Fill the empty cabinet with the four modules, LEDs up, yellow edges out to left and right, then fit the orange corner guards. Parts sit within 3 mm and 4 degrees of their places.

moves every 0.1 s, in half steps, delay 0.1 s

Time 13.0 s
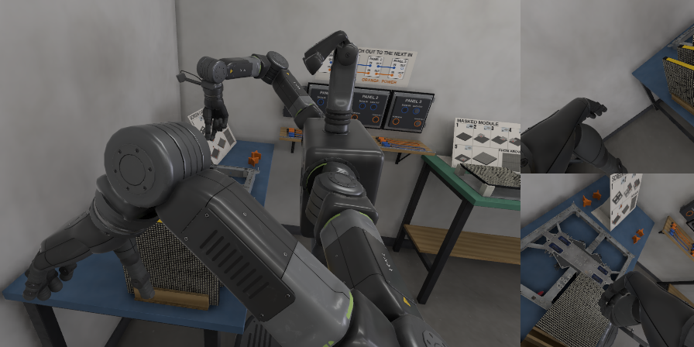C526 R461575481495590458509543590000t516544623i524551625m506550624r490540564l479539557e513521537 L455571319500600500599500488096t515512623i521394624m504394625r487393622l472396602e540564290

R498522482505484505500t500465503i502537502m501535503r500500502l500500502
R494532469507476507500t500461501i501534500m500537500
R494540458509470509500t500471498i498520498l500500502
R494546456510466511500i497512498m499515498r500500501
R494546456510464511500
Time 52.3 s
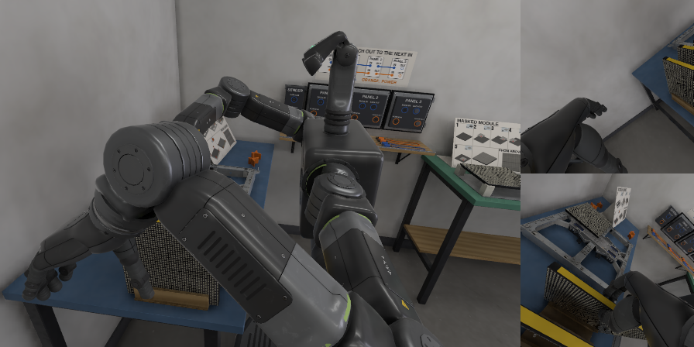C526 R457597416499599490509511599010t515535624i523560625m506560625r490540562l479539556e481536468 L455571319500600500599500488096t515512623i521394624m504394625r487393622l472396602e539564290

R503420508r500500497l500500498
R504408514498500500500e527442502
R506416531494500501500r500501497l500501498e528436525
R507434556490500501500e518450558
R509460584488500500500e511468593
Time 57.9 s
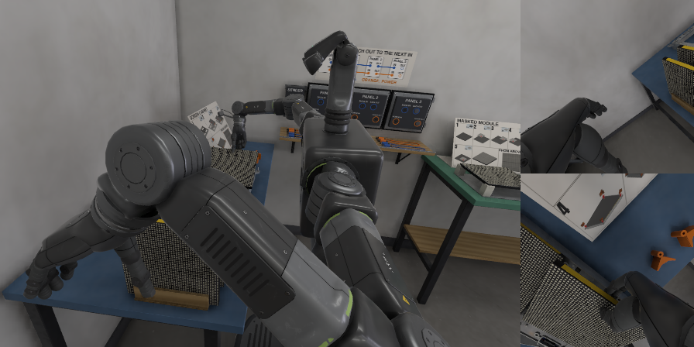C526 R475629575494549413505587549009t515539623i524563626m506563627r490543556l478542551e540563563 L456571320500600500599500488096t515512623i521394624m504394625r487393622l472396602e539564290

R500538512500500500500t504522490i497480492m499480489
R501518508
hold
R500498502
hold
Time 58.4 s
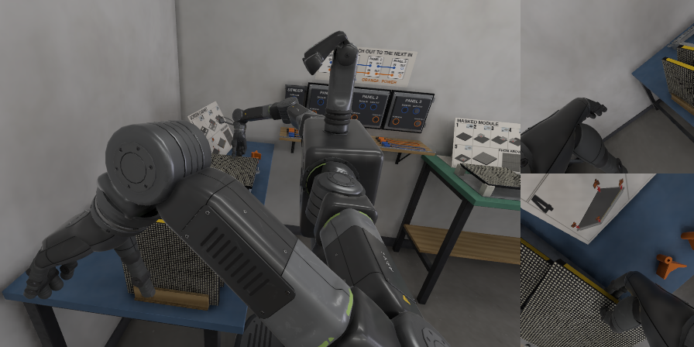C526 R475634577494548412505588547009t514539622i523563626m503563627r490543556l478542551e537566562 L456571320500600500599500488096t515512623i521394624m504394625r487393622l472396602e540564290

R500498500504500499500
Rt504521491i497479491
R500500500506500499500t503513496i498487496m502487494
R498502500t501502499i500498499m500498499
R498506498506502499500t500499500i500501500m499501500
R497512496510502501500t500498500i500500499m499501499
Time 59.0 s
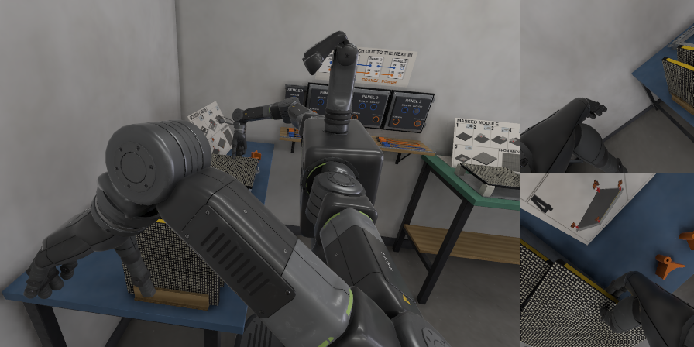C526 R475635577494549413505587549012t514539622i523566627m504565628r490543556l478542551e538566563 L456571320500600500599500488096t515512623i521394624m504394625r487393622l472396602e540564290

R499514496512500500500t500498500i500500499m499501499
R499512494516500500500t500497500i500500499m500501499
R499512494520502499500t500491501i500504500m500505499r500498502l500499502
R499508494524500499500t501482502i500509499m501511498r500499504
R499504494526500499500t501479502i500514499m502514499r500497504l501498505
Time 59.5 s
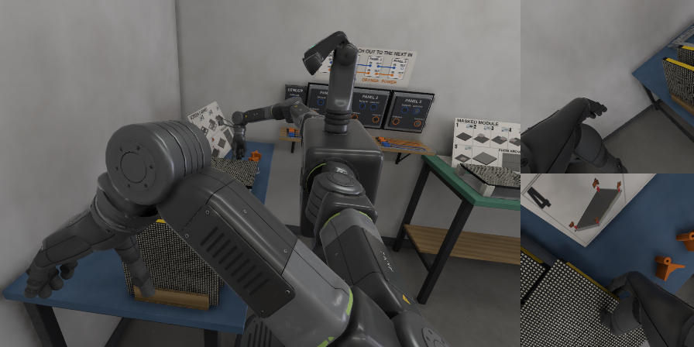C526 R475640576493561421506580560025t514531623i524573626m503570627r490542557l478542552e543565564 L456571320500600500599500488096t515512623i521394624m504394625r487393622l472396602e540564290

R499502494526500499500t501480501i500517498m502514499r500499506l501497504
R500502498526500497500t500482500i500516499m502514500r500500504l501499505
R501500504528500496500t500484500i500513500m501514500r500500504l500500504
R501494506528500498500i500506501l500500502
R501484508528500498500r500500502l500500501
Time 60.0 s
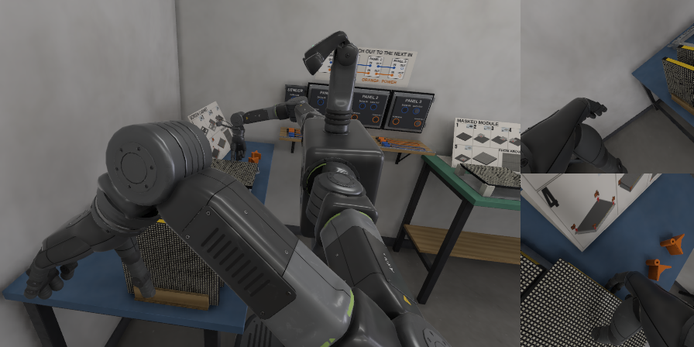C526 R475641577495578438507563578080t515501625i524597625m506593626r490540564l478539559e548564564 L456571319500600500599500488096t515512623i521394624m504394625r487393622l472396602e540564290

R499472506530500498500r500500501
R498460500530498498500i500499500r500500501
R499456496528494498500
R503456496524488501500
R508462497521480503500
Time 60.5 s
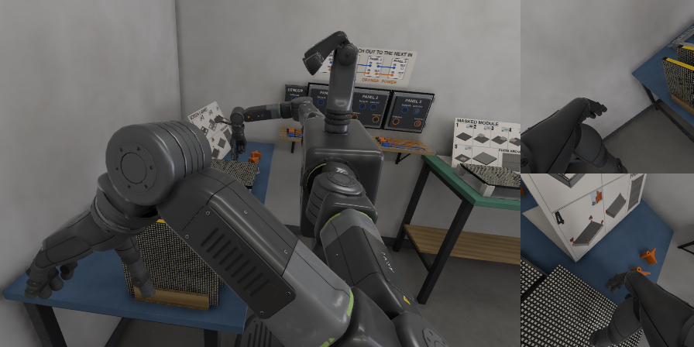C526 R475633578497592460506540591083t515498624i524596625m506596626r490540566l478539559e553564565 L456571319500600500599500488096t515512623i521394624m504394625r487393622l472396602e540564290

R518476498517472506500
R528490496515466508500
R538500495515464510500
R542504496513464510500
R544506496513464510500
